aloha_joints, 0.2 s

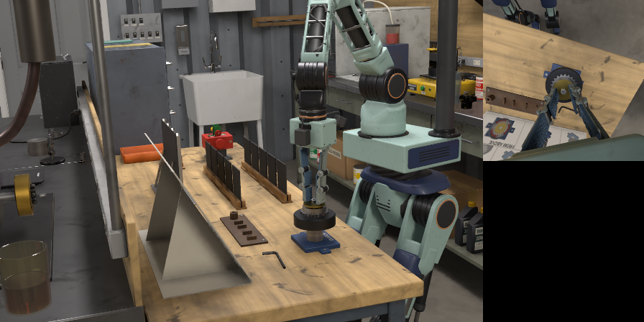R joints -4 31 31 107 -21 47 -151, 444 221 967, 1 0 -100, -29 96 0, 26. Torso joints 392. Base. Camera 1286 1398 1419, -47 -85 -24, -87 49 -5
[-0.068, 0.537, 0.537, 1.876, -0.373, 0.824, -2.641, 0.19, 0.392, 0.000, 0.000, 0.000]

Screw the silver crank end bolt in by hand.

[-0.065, 0.538, 0.540, 1.877, -0.374, 0.822, -2.681, 0.19, 0.392, 0.000, 0.000, 0.000]
